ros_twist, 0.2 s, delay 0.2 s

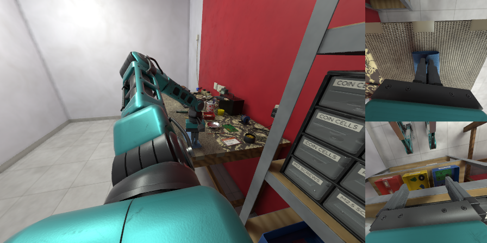R 346 27 872, 0 0 -100, 0 100 0, 94. L 239 617 776, 0 0 -100, -98 21 0, 8. Camera 59 90 1163, 19 88 -43, 98 -21 0

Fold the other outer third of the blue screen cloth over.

right_twist: {linear: {x: 0.000, y: 0.000, z: 0.000}, angular: {x: 0.00, y: 0.00, z: 0.00}}
right_gripper: {position: 0.094}
left_twist: {linear: {x: 0.009, y: -0.004, z: -0.006}, angular: {x: -0.04, y: -0.15, z: 0.00}}
left_gripper: {position: 0.013}
